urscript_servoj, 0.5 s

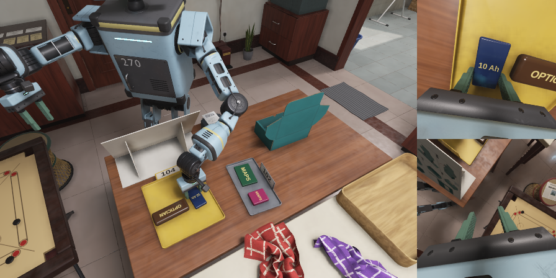R joints 93 31 -59 84 85 -100 -41, 540 -159 384, 12 26 -96, 99 0 13, 50. L joints 55 42 -60 76 59 -80 73, 485 342 19, -1 1 -100, 70 -71 -1, 55. Torso joints 509. Base. Camera 976 546 916, -66 -17 -73, -24 97 -2
servoj([1.6187, 0.5437, -1.0303, 1.4615, 1.4855, -1.7484, -0.7108]) # right
rq_move(140) # right
servoj([0.9545, 0.7375, -1.0438, 1.3293, 1.0349, -1.4037, 1.2679]) # left
rq_move(128) # left
set_torso([0.509])
set_base([0.000, 0.000, 0.0000])

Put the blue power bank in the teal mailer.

servoj([1.6173, 0.5435, -1.0309, 1.4615, 1.4854, -1.7478, -0.7107]) # right
servoj([0.9939, 0.8573, -1.0197, 1.5400, 1.1047, -1.5186, 1.3446]) # left
rq_move(147) # left
